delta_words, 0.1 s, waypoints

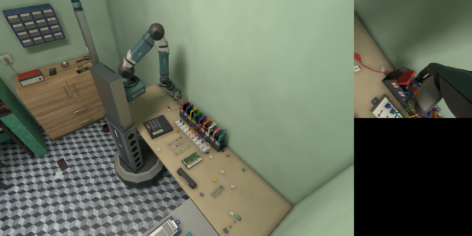R 22 1035 1180, 11 93 -35, 80 13 59, 1, tips 19 36 107, 18 58 108, 7 45 62. Base. Camera 1249, 1 73 69, 100 -1 0

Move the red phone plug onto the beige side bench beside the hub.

R right 8 down 10 near 13 tipnear 3 ccw 3 tipright 4 close 1t500517489i504484490m500500500 B500500500
